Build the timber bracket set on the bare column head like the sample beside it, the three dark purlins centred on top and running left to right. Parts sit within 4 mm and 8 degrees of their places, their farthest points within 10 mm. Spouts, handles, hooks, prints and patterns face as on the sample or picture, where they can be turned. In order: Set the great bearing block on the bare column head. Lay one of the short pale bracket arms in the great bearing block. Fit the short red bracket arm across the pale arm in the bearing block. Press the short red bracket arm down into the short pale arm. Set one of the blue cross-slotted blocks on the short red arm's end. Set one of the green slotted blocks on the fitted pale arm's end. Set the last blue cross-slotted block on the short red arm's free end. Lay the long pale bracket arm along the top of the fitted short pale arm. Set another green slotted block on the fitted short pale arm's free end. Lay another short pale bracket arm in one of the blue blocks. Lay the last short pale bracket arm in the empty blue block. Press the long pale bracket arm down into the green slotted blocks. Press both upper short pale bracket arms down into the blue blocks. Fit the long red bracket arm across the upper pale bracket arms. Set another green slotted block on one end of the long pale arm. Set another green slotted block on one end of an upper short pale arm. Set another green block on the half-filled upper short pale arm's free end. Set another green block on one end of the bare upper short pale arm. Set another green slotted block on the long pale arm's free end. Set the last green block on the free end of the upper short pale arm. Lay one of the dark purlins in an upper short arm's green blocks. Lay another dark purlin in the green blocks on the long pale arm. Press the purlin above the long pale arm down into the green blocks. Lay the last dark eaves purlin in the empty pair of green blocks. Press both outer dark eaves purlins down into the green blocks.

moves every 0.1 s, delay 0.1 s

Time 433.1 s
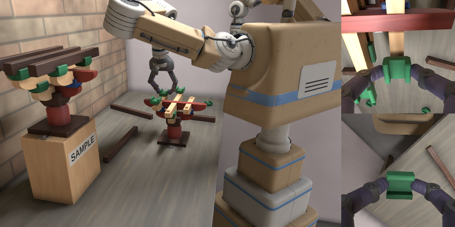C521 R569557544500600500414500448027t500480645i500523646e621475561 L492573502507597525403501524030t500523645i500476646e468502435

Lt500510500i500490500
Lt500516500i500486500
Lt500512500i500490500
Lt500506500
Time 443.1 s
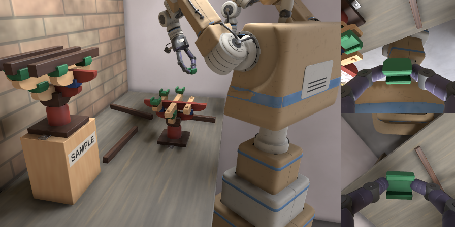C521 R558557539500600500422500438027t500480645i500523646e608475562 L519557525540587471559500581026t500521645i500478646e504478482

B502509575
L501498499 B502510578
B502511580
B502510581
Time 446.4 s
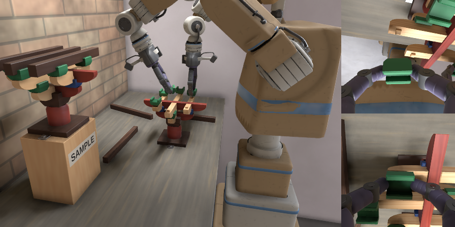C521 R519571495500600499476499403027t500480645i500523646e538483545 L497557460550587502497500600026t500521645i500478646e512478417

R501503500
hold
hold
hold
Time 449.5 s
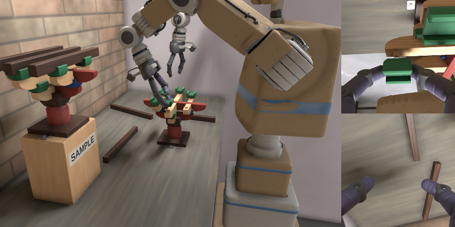C521 R504567558491599506442499419060t500461646i500538647e554484581 L495569460548587488524500597026t500521645i500478646e511485429

R488518548504514504500e501515514
R488519548504514504500
R489520547504513504500
R488521546504511503500
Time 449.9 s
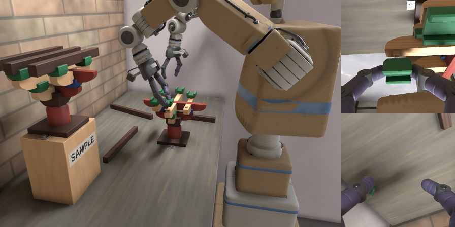C521 R499576579488598512427499432060t500461646i500538647e555490588 L495569461548587488524500597026t500521645i500478646e511485429

R488522545504511503500
R488524545504510503500
R488526545503509503500e490527506
R489528544503507502500e489533506
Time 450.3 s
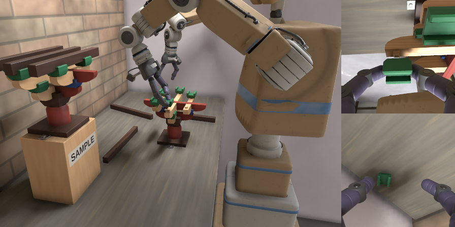C521 R494586599487597519417500444060t500461646i500538647e554498592 L495569461548587488524500597026t500521645i500478646e511485429

R489529541503506502500e487535503
R490527534502504502500e486532499
R492524527e488527497
R496516514e491521497
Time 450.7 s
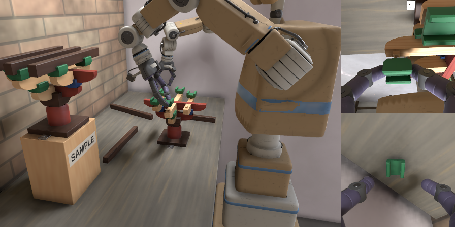C521 R490599616488597522413500450060t500461646i500538647e550511594 L495569461548587488524500597026t500521645i500478646e511485429

R498509505501500501500e495514499
hold
hold
hold
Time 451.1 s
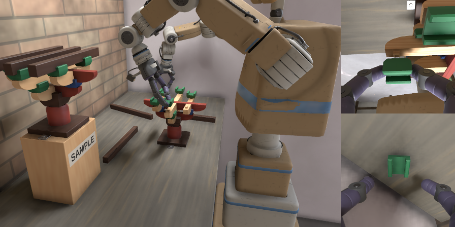C521 R489603619487597522413500450060t500461646i500538647e548517594 L495569461548587488524500597026t500521645i500478646e511485429

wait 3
R501498497 L501499497
hold
R501497497 L501499497
hold
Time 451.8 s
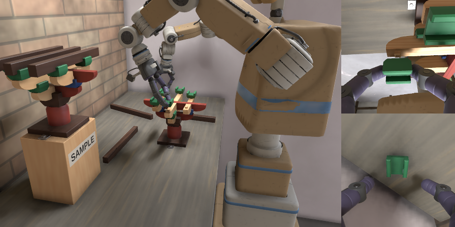C521 R489603619487597523413500450060t500461646i500538647e548517594 L495569460548587488524500597026t500521645i500478646e510485429

R501498498
hold
R502502499t500505500i500495500 L502501499
R502508499 L503506499500499499500
R502514500t500505500i500495500 L503510499
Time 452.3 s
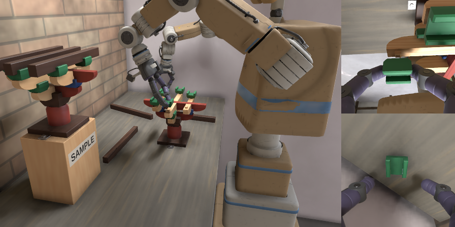C521 R488603619487597523413500450058t500462646i500537647e548517594 L495569460548587488524500597026t500521645i500478646e510485429

R502517499t500505500i500495500 L502509499500500499500t500474489i500540478
R502516499t500505500i500494499 L501506499
R502511499t500505500i500494499
R502507498t500505500i500495500 L502500498
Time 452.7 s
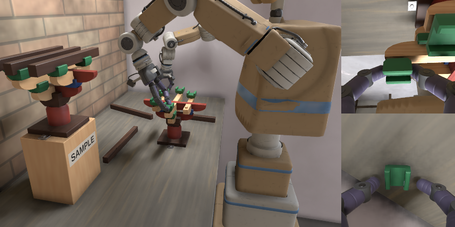C521 R489610619487597523413500450045t500469646i500531647e547521594 L496573460550586488524500597026t500522645i500478646e509487429

R501502498t500505500i500496500
Rt500505500i500496500
Rt500505500i500495500
Rt500505500i500495500
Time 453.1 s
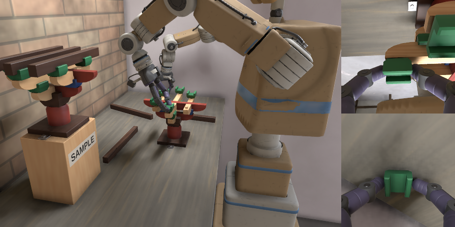C521 R489613619487597523413500450034t500475646i500525646e547523594 L496573460550586488524500597026t500522645i500478646e509487429

R502496499t500503499i500495499 Lt500485495i500524491
R502491499t500514495i500479492 Lt500499500i500503500
R502484495t500524489i500465483 Lt500502500i500498500
R503479486t500528487i500460479 Lt500504500i500497500
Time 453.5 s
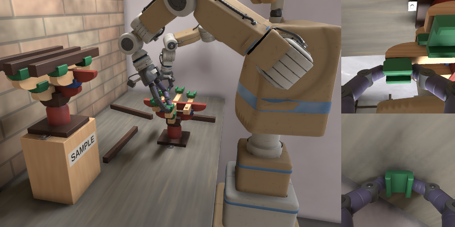C521 R489611619487597523413500450028t500478646i500523646e547522594 L496573460550586488524500597029t500523646i500477646e509487429

R505474476500498500500t500528487i500460479 L501497499t500506500i500494500
R507468464500494500500 L501492499t500507500i500493500
R508466458500491500500e506478500 L501485498500499500500t500504500i500495500
R509466455500488499500e505478498 L501477498500498500500
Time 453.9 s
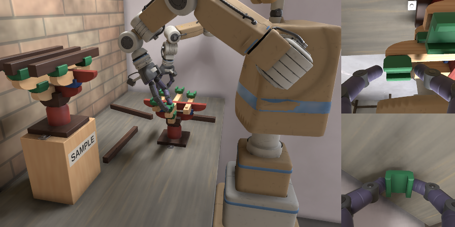C521 R490599607485596522416500445027t500479645i500522646e551515596 L496571460550586488523500597042t500530645i500471646e509487429

R509470456500485499500e502478495 L500473499500495501500
R508471456499483499500e502475493 L498473499500490502500
R508475459499482499500 L495478499501487502500
R508477461500482499500 L492483500501486502500
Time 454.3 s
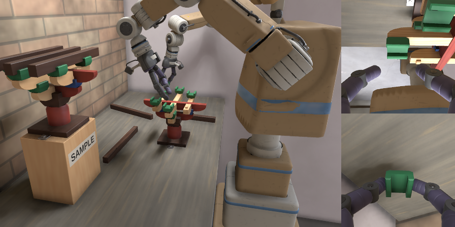C521 R493587589481596518430500428027t500479645i500522646e554505595 L495561460549587493513501599044t500531645i500470646e512482426

R507478462500481500500e501481492 L490488501500485503500e495503495
R507479464499481500500e502479491 L490494501500485503500
R507481466499481499500 L490499502500486502500
R507482466500480499500 L490502501499485502500
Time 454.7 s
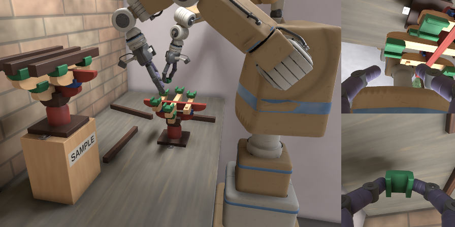C521 R496579574477596513452500412027t500479645i500522646e555497593 L490557461546589504492500600044t500531645i500470646e510481422

R506483467500480500500 L490503501499485503500
R506483468499481500500 L492505501500486503500
R506484469499481500500 L493505501500486503500
R506485469500481499500 L493505500499485503500
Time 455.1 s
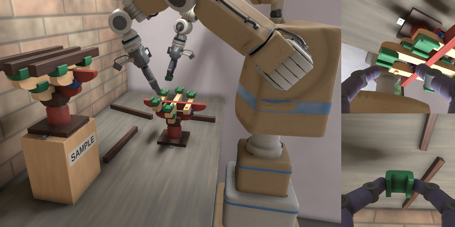C521 R498572560474596505480500402027t500479645i500522646e556492590 L486559463541590512471500596044t500531645i500470646e507484418

R506486470500481499500 L493505500499485503500
R506486469500480500500e498490490 L493506500499486503500
R506486469500480500500e498490489 L494506501499486503500
R506486469500480500500e497491489 L494506501499485503500
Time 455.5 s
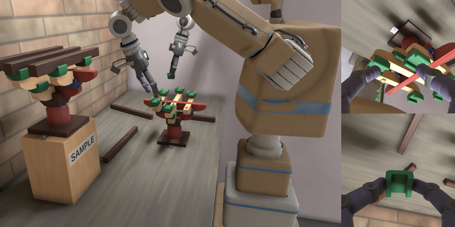C521 R500567547474597498508501400027t500479645i500522646e555488587 L482562464534592519451500587044t500531645i500470646e505486412

R506487469499481500500e495493489 L494506501499485502500
R505488469499481500500 L494506501499485502500
R505488469500481500500 L494506501498485502500
R506488468500480500500 L494507501498485502500
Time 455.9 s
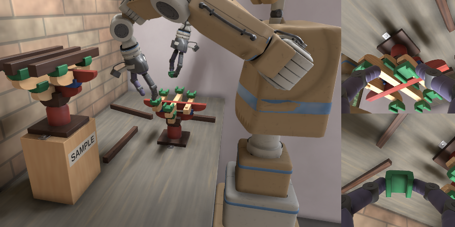C521 R502562534476597491536500407027t500479645i500522646e554484582 L479565464526594524433500574044t500531645i500470646e502489407

R507489467500481500500 L494507501498486502500
R506489467499481500500 L494508501498486502500
R506489466499481500500 L494509502498485502500
R506490465500481500500 L493509502498485502500
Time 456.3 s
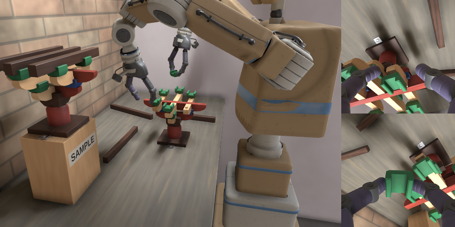C521 R504557520479597484561500420027t500479645i500522646e551482576 L475569465519595525419501558044t500531645i500470646e500492405

R507491463500481500500 L492510502498485502500
R507492461500481500500 L491511502498486502500
R508493459499481500500 L489514503498486501500
R508494457499481500500 L485519504498487501500
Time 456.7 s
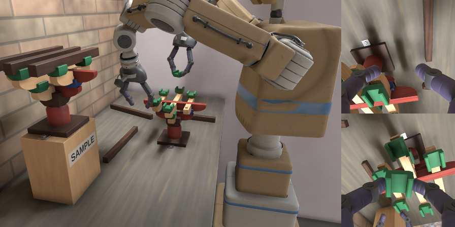C521 R507554504484597480580501440027t500479645i500522646e547479567 L471574466511596526408500540044t500531645i500470646e499496405

R508497455500482500500 L482525506498490501500
R508500451500483500500 L479530507499495501500
R509505450499485500500 L477532506
R509513452499487500500 L478533505
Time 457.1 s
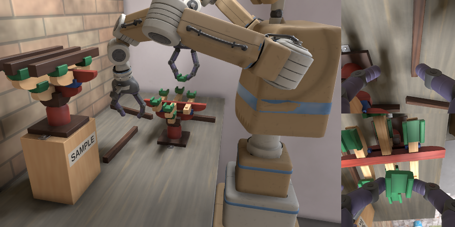C521 R510554484491597477593500463027t500479645i500522646e543478552 L462586469508597525404501528044t500531645i500470646e496503411

R508520458499490500500 L480533506
R506525470499494500500 L485529505
R504524484499497501500 L491521504
R503520494e494509493 L496514502
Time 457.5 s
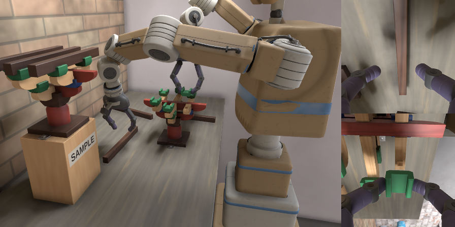C521 R512563468494597475597500475027t500479645i500522646e538483538 L454599471508597525404501529044t500531645i500470646e495514421

R502512499e497505497 L499507501
R502504500500500500500
hold
hold
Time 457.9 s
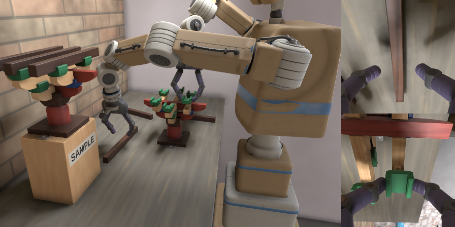C521 R512568467494597475597500476027t500479645i500522646e536485535 L453602471508597525404500529044t500531645i500470646e495518424

L502499500
hold
R501499502
R501499503
R501499503
hold
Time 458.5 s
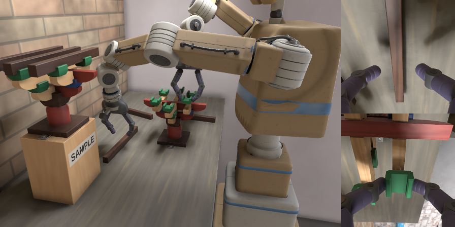C521 R512568468494597475597500476027t500479645i500522646e536485536 L453603471507597525404500529044t500531645i500470646e495518424

hold
R501500500 L502499500i500501500
R501504501 L503505500500499500500t500496500i500504500
R501508501 L504512501
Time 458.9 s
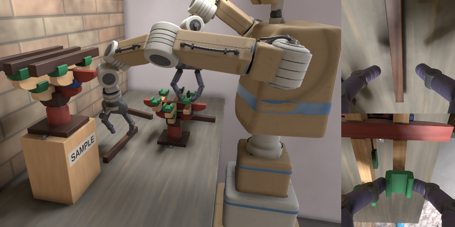C521 R512569468494597475597500476027t500479645i500522646e536486536 L453603471507597525404500528044t500531645i500470646e495518424

R501509501 L504516501t500496500i500504500
R501507500 L503516501t500496500i500504500
L502513500i500504500
L502509500t500496500i500504500
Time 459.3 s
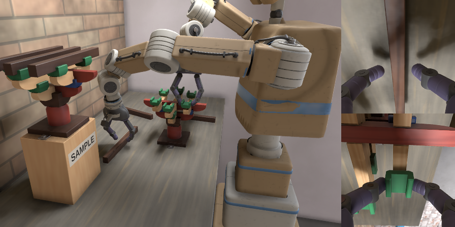C521 R512572468494597475597500476027t500479645i500522646e534488536 L453610472508597525404500528033t500525645i500475646e495523424

Lt500496500i500504500
Lt500496501i500504501
L502499500t500497501i500504501
Lt500496500i500505500
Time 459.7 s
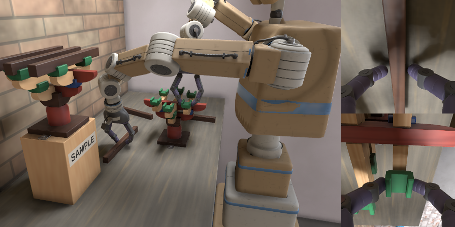C521 R512572468494597475597500476027t500479645i500522646e534488536 L453612472507597525404500528024t500520646i500480647e495525425

Lt500495500i500506500
Lt500495500i500506500
Lt500495500i500503500
Rt500521491i500468486 Lt500493497i500511495
Rt500507498i500488497 Lt500483491i500526486
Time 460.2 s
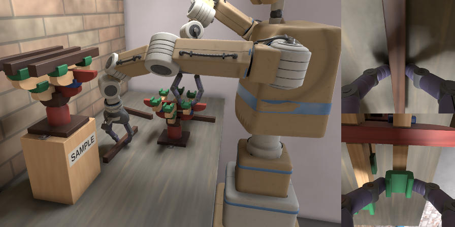C521 R512572468494597475597500476027t500479645i500522646e534488536 L453612472507597525404500528015t500516647i500484648e495525425

Rt500499500i500501500 Lt500474485i500539475
Rt500497500i500503500 Lt500473485i500539475
Rt500495500i500504500
Rt500492500i500507500
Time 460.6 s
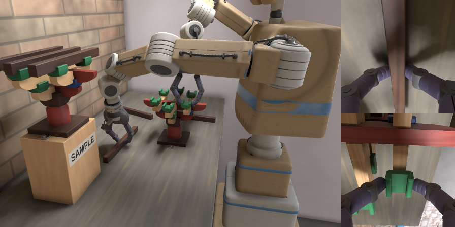C521 R512572468494597475597500476031t500477646i500525646e534488536 L453612472507597525404500528012t500514645i500486646e495525425

hold
Ri500503500
R502498501 L502497499
R502493501 L502493499
